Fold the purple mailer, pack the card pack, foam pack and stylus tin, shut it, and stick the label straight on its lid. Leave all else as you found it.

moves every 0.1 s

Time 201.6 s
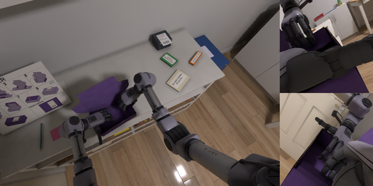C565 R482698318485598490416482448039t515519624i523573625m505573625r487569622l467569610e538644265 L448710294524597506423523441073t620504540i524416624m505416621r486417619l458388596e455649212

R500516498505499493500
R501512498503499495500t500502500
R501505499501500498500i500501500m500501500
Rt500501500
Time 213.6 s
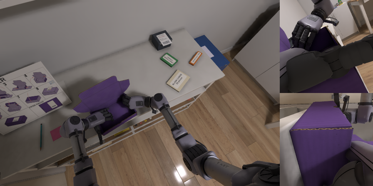C565 R480702331441555559420469448005t514537623i521555623m505559625r488563623l470558609e558653247 L448710295524597506423522440077t620503540i524411624m505412620r486413618l458388596e456649213

R501502497504498499500r501487494
R500503497507498494500
R500504497510498491500i500497499
R500504497511499489500t505528486r501489495
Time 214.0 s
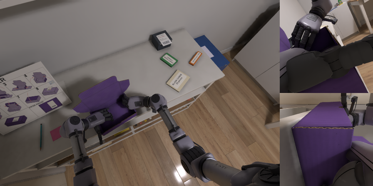C565 R480702331446557562418482445005t515538623i521557623m505559625r488561622l470558609e555653245 L448710295523597506423522440077t620504540i524411624m505412620r486414618l458388596e456649213

R500505497510499490500i500495498m500491496r501490496 Lr500501500
R499505497509500491500t504528486i499491497m500489495l501497500
Rt504528487r501492497
Rm500489496 Li500503500
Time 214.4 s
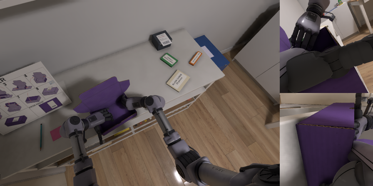C565 R480703331454558567417499444004t515539623i521558624m505558625r488558621l470557609e550653241 L448711295524597506423523440077t620503540i524411624m505412620r486413618l458388596e456649213

R501505497502500501500
hold
Rt503525488i499492497m500490496 Lm500502501
R500507497t502521491i500494498m500492497r500494498
R500509497501501502500t502517493i500496499m500493497r500495498
R501510497t502516494i500495498m500494498r500498499
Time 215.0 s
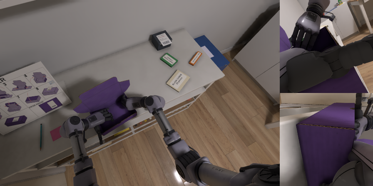C565 R480703331454558567417499444004t515539623i521558624m505558625r488558621l470555609e550653241 L448711295523597506423522440077t620503540i524411623m505412620r486413618l458388596e456649213

R501512497501500502500t501514494
R501513497501500503500t501513495i500496498m500495498r500498499
R501514496t502512496i500497499r500499500
R501514496t502512496
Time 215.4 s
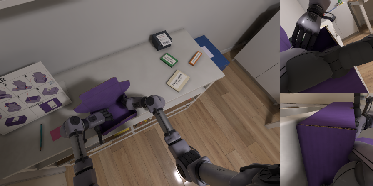C565 R480703331453558567417497445005t514539623i521558624m505558625r488559621l470555609e551653241 L448711295523597506423522440078t620504540i524411623m505411620r486413618l458388596e456649213

Rt502511497
Ri500497500
Rm500495499
Rt502508497i500498499m500496499
R501512497503499502500t501503499i500499499m500499499r500499500 Li500502500
Rt500499500i500500499m500500499r500501500
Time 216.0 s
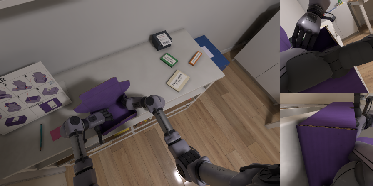C565 R480703331454559566417496445007t513537624i522559624m505559625r488560622l470555609e551653242 L448711295523597506423522440078t620504540i524410623m505411620r486413618l458388596e456649213

Ri500501500m500501500l500501500
Rt500499500i500501500m500501500r500501500l500502500
Ri500502500m500501500r500502500
Rt500497500i500503500m500503500r500504500l499503500 Lm500502501
Rt501493500i501506501m500506500r499506500l499503500
Rt501493500r500504500l498508500
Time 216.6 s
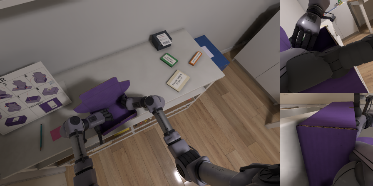C565 R480704331454560566416496445015t513533624i522563624m505563625r488564622l469559609e550653242 L448711295523597506423522440078t620503540i525410623m505411619r486413618l458388596e456649212

Ri500504501l498508500
Rt501497501i500501501 Lm500502501
hold
hold
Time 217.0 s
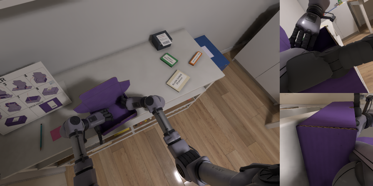C565 R480704331454560566416496445024t515527625i522566626m505566625r488566622l468567609e550653242 L448711295523597506423522440078t620503540i525410623m505411619r486413618l458388596e456649212

R502509497 L502512493
R502507497 L502511493r500501500
R502504497 L502510494
R502503497 L502509494
Lm500502501
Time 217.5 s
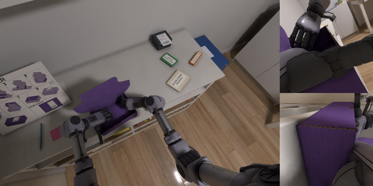C565 R480703331453558567417497445024t515527625i522566626m505566625r488566622l468567609e551653241 L448710295523597505423521440078t620504540i525410623m505411619r485412617l458388596e456649213

hold
R502504497
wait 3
B501500499
B503500497
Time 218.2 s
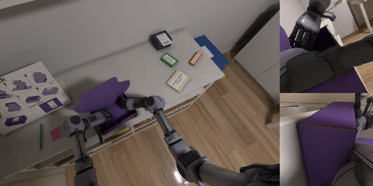C565 R480703331453557567417497445024t515527625i522566626m505566625r488566622l468567609e551653241 L448711295523597505423521439078t620504540i525410623m505411619r485412617l458388596e456649213

B504499496
B505499496
B506499495
Lr500500501 B507499494
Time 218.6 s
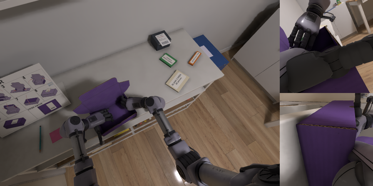C565 R474699328454558567416496445024t515527625i522566626m505566625r488566622l468567609e545649239 L443707291523597505423521440077t620503540i524411623m505412619r486414617l458388596e450645210

B508499494
Lr500500501 B508499493
B509499492
Lr500501500 B510499492
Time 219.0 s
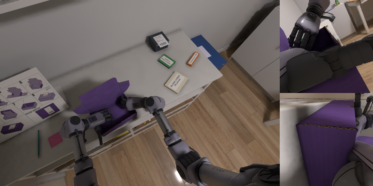C564 R482700335453558567417496445024t515527625i522566626m505566625r488566622l468567609e553651246 L451708298523597505423521440077t620504540i524411623m505413619r486414617l458388596e459647217

B510498492
B510498492
Li500501500 B510499491
B510499491
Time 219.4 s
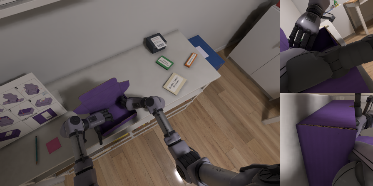C566 R479702331454558568416497446024t515527625i522566626m505566625r488566622l468567609e548652241 L447710295523597504422521441076t620503540i524411623m505413619r486415617l458388596e453649214

B510498491
Li500500501 B510498491
B510499491
B510499492
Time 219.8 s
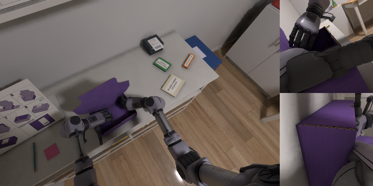C565 R479702331455557568415497447024t515527625i522566626m505566625r488566622l468567609e548652239 L447709294523597504421521442077t620504540i524411623m505413619r486415617l458388596e453648213

B510499493
B509499493
Lr500501500 B508499493
B507499494
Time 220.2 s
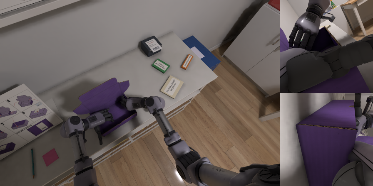C566 R483702330454558567416496446024t515527625i522566626m505566625r488566622l468567609e553652240 L451710293523597504422521441077t620504540i524411623m505413619r486415617l458388596e458649213

B506499495
B505499496
B504499496
hold
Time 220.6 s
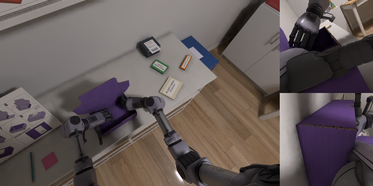C566 R476701329454558568416496446024t515527625i522566626m505566625r488566622l468567609e546651239 L444709292523597504422521441077t620504540i524411623m505413619r486415617l458388596e451647212

B502500498
Li500501500m500500501
hold
Li500501500
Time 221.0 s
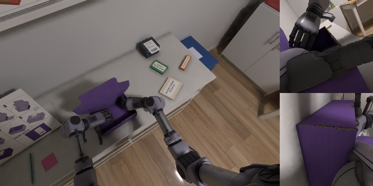C566 R476701329454558568416496446024t515527625i522566626m505566625r488566622l468567609e546651239 L444709292523597504422521441077t620504540i524410623m505413619r486415616l458388596e451647211

L501509498
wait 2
R503492498500499500500 L501497499499500501500
R505483495501498500500 L501492499
R507473491500498501500 L501485500498499501500
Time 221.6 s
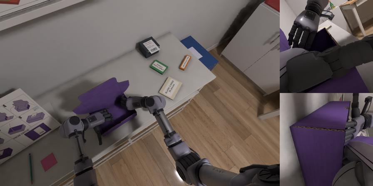C566 R477697328454558567416497445024t515527625i522566626m505566625r488566622l468567609e546651237 L445707292523597505422521441077t620504540i524411623m505412620r486416617l458388596e452648211

R510467488497499499500 L500480500
R512466488493502498500 L500476500
R514471490490505498500 L499474499500500501500
R514481494488507497500 L500472500
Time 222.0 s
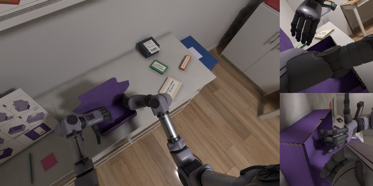C566 R483683323457565563415494448024t515527625i522566626m505566625r488566622l468567609e548652231 L444696292521598504422519440077t620503540i524411623m505413620r486416617l458388596e454648210

R513491499487508497500 L500473499
R512494501486509498500 L497474495500497500500
R513495501485510498500 L493476489500494500500
R513496500485510497500 L490484483500492501500
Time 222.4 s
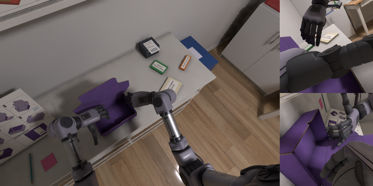C566 R489680322468579552408488462024t515527625i522566626m505566625r488566622l468567609e549652233 L443685289521598505425519437077t620504540i524411623m505413620r486416617l458388596e454649206

R512495501486510497500 L488491480500490502500
R513495500486510497500 L487493479501489502500
R514496500486509497500 L487494479501489502500
R513495501486509498500 L487494479501489502500
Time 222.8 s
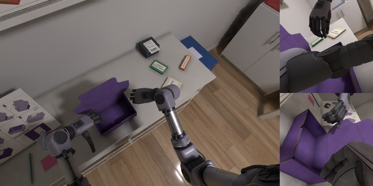C566 R496679322478590538403486479024t515527625i522566626m505566625r488566622l468567609e551652236 L437681281516598509436518425077t620503540i524411623m505413620r486416617l458388596e453652193

R512495502486509498500 L487494479501489501500
R513496501486509497500 L487494478501488501500
R513496501486510497500 L487494478501488502500
R514496501486510497500 L487494479501489502500
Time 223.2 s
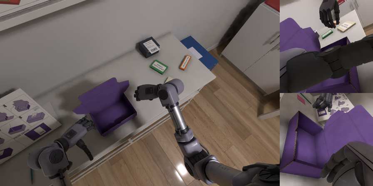C566 R501677322486597520401486496024t515527625i522566626m505566625r488566622l468567609e555652242 L431678271512598513450517415077t620504540i524411623m505413620r486416617l458388596e450652178

R513496501486509497500 L487495480501490502500
R511497501487508498500 L490495482501491502500
R510497502490507498500 L492496486501493502500
R507498501494504499500 L496498492500496501500
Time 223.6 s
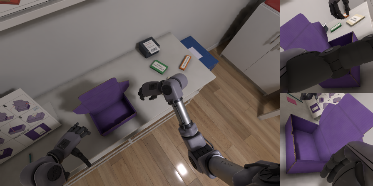C566 R506675321490599504401490510024t515527625i522566626m505566625r488566622l468567609e560651247 L427675264508598516460518410077t620503540i524411623m505413620r486416617l458388596e446650165

hold
hold
hold
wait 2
R499500500 L500500501
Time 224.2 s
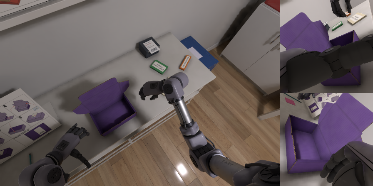C566 R507675321491600501401491512024t515527625i522566626m505566625r488566622l468567609e561651248 L426675263507599516462517409077t620503540i524411623m505413620r486416617l458388596e446650164

hold
hold
hold
Ri500501500
Rt500493501i501511500m500504500r500501500
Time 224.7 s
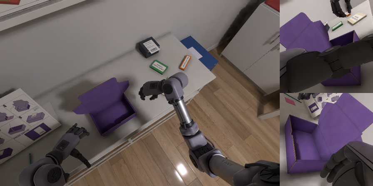C566 R507675321491600501401491512024t515527625i522566626m505566625r488566622l468567609e561651248 L426675263507599516462517409077t620504540i524411623m505413620r486416617l458388596e446650164

Rt499472501i503534497m500523500r499512501l499505501
Rt500454495i505553487m500547493r497530499l496520499
Rt501447483i505547483m500556483r495554487l491542488
Ri504532482r495550482l490545479
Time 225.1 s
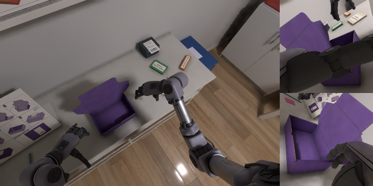C566 R507675321491600501401491512096t515483621i527617615m505611619r485598620l463590607e561651248 L426675263507599516462517409077t620504540i524411623m505413620r486416617l458388596e446650164

Rt501480487i502515489l493531480
Rm500509493l496517483
Rt500497496r499506495
hold
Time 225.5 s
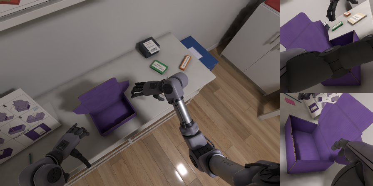C566 R507675321491600501401491512096t516463608i529632605m505633606r481630604l455624584e561651248 L426675263507599516462517409077t620503540i524411623m505413620r486416617l458388596e446650164

R503501501500501499500l500502498
R517502505500504499500r500501499 L500500497
R533502509499508499500 L501499494501501499500
R546503512499511499500 L503499493501502499500
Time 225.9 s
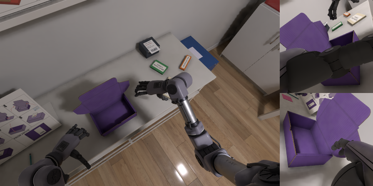C566 R515676323492600501402492519096t515463607i529632605m505634605r481633602l455624583e569650248 L426675262507598516462518409077t620504540i524411623m505413620r486416617l458388596e445649162

R551504513500512499500 L502499492501503500500
R552504514500512499500 L503500491501503500500
R552504514499513499500 L503499489501503499500
R552504514499513499500 L502499489501503499500
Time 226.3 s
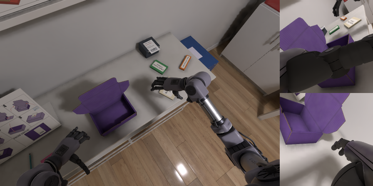C566 R537677330494600501407494537096t515462607i529632605m505634605r481633602l455624583e598641250 L427674258509598518458520411077t620503540i524411623m505413620r486416617l458388596e441647156

R552504513500512499500 L502499488501503499500
R551503513500512499500 L503499488501503499500
R551504514499513499500 L503498488501504500500
R552504514500513499500 L503498488501504500500
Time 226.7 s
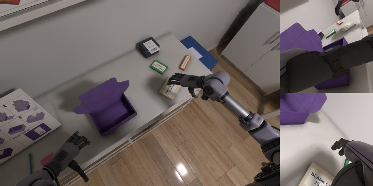C566 R560679335496600501416496554096t515462607i529632605m505634605r481633602l455624583e620623252 L429674253510598519454521414077t620504540i524411623m505413620r486416617l458388596e436642148

R552504514500512499500 L503499488501503499500
R552504514499512499500 L503499487502503499500
R551503514500512499500 L502498488502504499500
R552504514500513498500 L502498488501504499500
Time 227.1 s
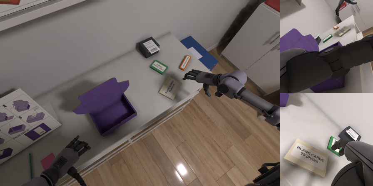C566 R583680342497600501427497569096t515462607i529632605m505634605r481633602l455624583e633605255 L430673247513597520449524417077t620503540i524411623m505413620r486416617l458388596e428635140

R554504514499513498500 L503499489501503499500
R552504514499512499500 L503499491501502499500
R552503514500512499500 L502499492501502499500
R546503513500511498500 L501499492500502500500
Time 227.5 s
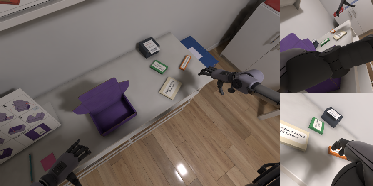C566 R606682348499600500442499581096t515462607i529632605m505634605r481633602l455624583e636595259 L431672243515597522447526420077t620504540i524411623m505413620r486416617l458388596e422629135

R540503510499510498500 L501499493500502500500
R523502505 L501500497
hold
hold
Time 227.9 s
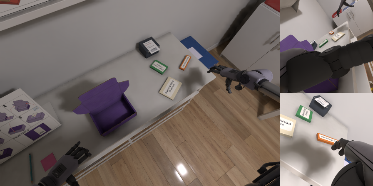C566 R617682351500600500449500586096t515462607i529632605m505634605r481633602l455624583e635594260 L432672242515597521445526421077t620504540i524411623m505413620r486416617l458388596e420626133

R499501500
hold
hold
hold
hold
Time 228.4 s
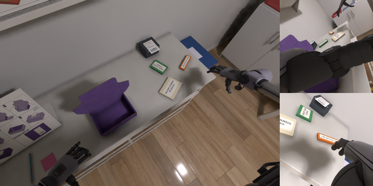C566 R617683351500600499449501586096t515462607i529632605m505634605r481633602l455624583e635595260 L432672241515597521445526421077t620503540i524411623m505413620r486416617l458388596e420626133

B498500504
B491500514
R500500499500501500500 L500500499 B481501528
B471501542
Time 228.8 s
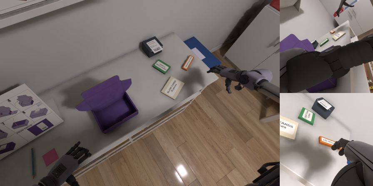C566 R621684353500600500448500585096t515462607i529632605m505634605r481633602l455624583e642596262 L438673240515597522447526419077t620504540i524411623m505413620r486416617l458388596e429628131

B463500555
B457500565
B453500570
B452500571
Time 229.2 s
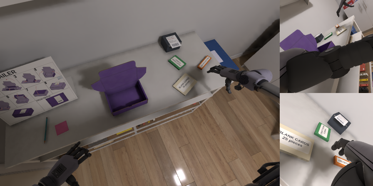C565 R623686354500600499448501586096t515462607i529632605m505634605r481633602l455624583e643598263 L440675241515597522447526420077t620503540i524411623m505413620r486416617l458388596e430629133

B454500569
B458500564
B464500555
B470500546
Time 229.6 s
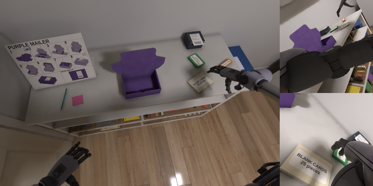C565 R620685354500600499449501586096t515462607i529632605m505634605r481633602l455624583e639597264 L436674243515597521446526420077t620504540i524411623m505413620r486416617l458388596e427628131

B479500533
B490500516
hold
hold
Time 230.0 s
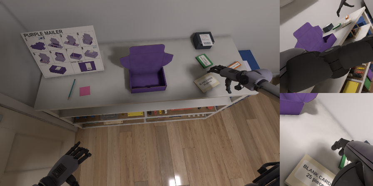C565 R620684352500600499450501587096t515462607i529632605m505634605r481633602l455624583e639596261 L435673243515597521445526420077t620504540i524411623m505413620r486416617l458388596e424627135

hold
hold
hold
R496510510501500501500t500501500i500497503m500496503r500496504l501496505
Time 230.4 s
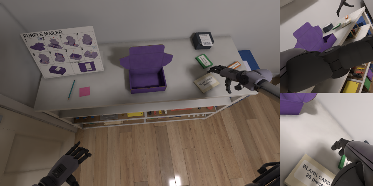C565 R621684353501600500450501586096t515462607i529632605m505634605r481633602l455624583e639596261 L435673243515597521445526420077t620503540i524411623m505413620r486416617l458388596e424627134

R491520520502500501500t500505503i499493506m500493506r501493507l502493508
R484527524503500502500t500507507i499491509m500490509r501490509l502492509
R486527524503500501500t499510509i499490509m500489509r501489508
R490526518i500500499m500500499r500496503l500500499
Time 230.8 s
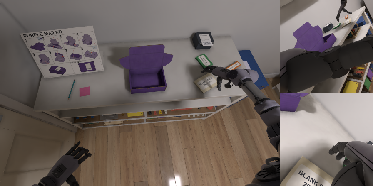C565 R615696363497600503450496586096t515472615i528622615m505622615r482621612l457615594e625618265 L435673243515597521445526420077t620504540i524411623m505413620r486416617l458388596e424628134

R494523510502500500500t499510506i500495502m500497501r500496503l500498502
R498521504t500499500i499495503m500497502
R499518501t500501500i500497503m500497504r500497502
R499516500i500498503m500497504
